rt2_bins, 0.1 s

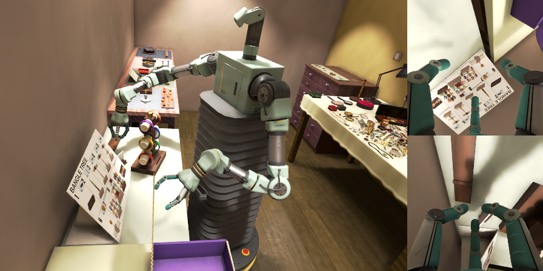R 539 -356 117, 17 5 -98, -63 77 -8, 30, tips 0 -23 147, 20 11 147, -20 11 147. L 467 217 148, 76 -2 -65, 24 93 26, 103, tips 0 60 147, 52 -30 147, -52 -30 147. Base. Camera 768 931 890, -45 -74 -49, -88 46 11

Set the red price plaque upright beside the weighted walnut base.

0 131 144 124 127 133 130 201 128 128 128 128 128 128 128 128 128 128 128 128 128 128 128 69 128 128 128 128 128 128 128 128 128 128 128 128
